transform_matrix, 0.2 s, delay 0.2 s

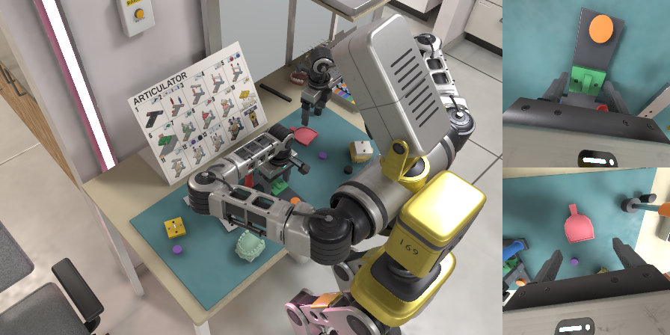R 462 -214 115, 0 0 -100, 17 -99 0, 94. L 373 36 39, 0 0 -100, 1 100 0, 66. Base. Camera -203 657 1138, 48 -43 -77, -67 -74 -1
right matrix: 0.986 0.169 0.000 0.462 0.169 -0.986 -0.001 -0.214 0.000 0.001 -1.000 0.115; gripper: 0.094
left matrix: -1.000 0.006 0.003 0.373 0.006 1.000 0.001 0.036 -0.003 0.001 -1.000 0.039; gripper: 0.066
base: 0.000 0.000 0.000

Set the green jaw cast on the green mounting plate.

right matrix: 0.986 0.169 0.000 0.462 0.169 -0.986 -0.001 -0.214 0.000 0.001 -1.000 0.116
left matrix: -1.000 0.005 0.003 0.373 0.005 1.000 0.000 0.037 -0.003 0.000 -1.000 0.058
